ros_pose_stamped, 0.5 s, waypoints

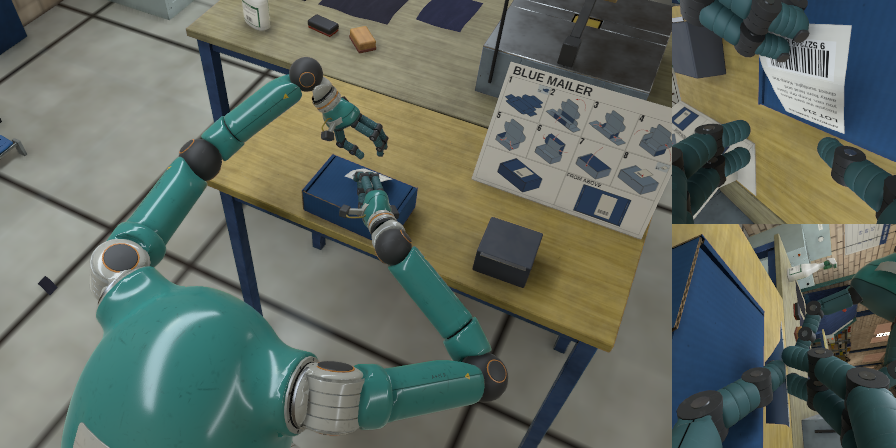R 592 -17 937, 69 69 -21, 29 -1 96, 0, tips 0 -5 144, 12 7 146, -12 6 146. L 671 7 960, 15 -60 -78, -4 79 -61, 50, tips 0 34 146, 12 -33 146, -12 -33 147. Base. Camera -284 -489 1976, 55 34 -77, 51 -86 -1
right_pose: {position: {x: 0.5916, y: -0.0174, z: 0.9375}, orientation: {x: 0.372, y: 0.682, z: 0.604, w: 0.178}}
right_gripper: {position: 0.0000}
right_thumb: {thumb_x: 0.0000, thumb_y: -0.0054, thumb_z: 0.1442}
right_index: {index_x: 0.0115, index_y: 0.0066, index_z: 0.1457}
right_middle: {middle_x: -0.0115, middle_y: 0.0059, middle_z: 0.1459}
left_pose: {position: {x: 0.6706, y: 0.0070, z: 0.9597}, orientation: {x: -0.042, y: 0.944, z: -0.321, w: 0.066}}
left_gripper: {position: 0.0502}
left_thumb: {thumb_x: 0.0000, thumb_y: 0.0341, thumb_z: 0.1455}
left_index: {index_x: 0.0115, index_y: -0.0330, index_z: 0.1462}
left_middle: {middle_x: -0.0115, middle_y: -0.0333, middle_z: 0.1466}
base: {forward: 0.0000, left: 0.0000, turn_left: 0.000}

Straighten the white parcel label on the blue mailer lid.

right_pose: {position: {x: 0.5869, y: -0.0173, z: 0.9106}, orientation: {x: 0.454, y: 0.699, z: 0.546, w: 0.090}}
right_gripper: {position: 0.0005}
right_thumb: {thumb_x: 0.0000, thumb_y: 0.0140, thumb_z: 0.1331}
right_index: {index_x: 0.0115, index_y: -0.0079, index_z: 0.1382}
right_middle: {middle_x: -0.0115, middle_y: -0.0105, middle_z: 0.1377}
left_pose: {position: {x: 0.6704, y: -0.0032, z: 0.9462}, orientation: {x: -0.042, y: 0.944, z: -0.321, w: 0.066}}
left_gripper: {position: 0.0504}
left_thumb: {thumb_x: 0.0000, thumb_y: 0.0342, thumb_z: 0.1461}
left_index: {index_x: 0.0115, index_y: -0.0332, index_z: 0.1462}
left_middle: {middle_x: -0.0115, middle_y: -0.0334, middle_z: 0.1465}
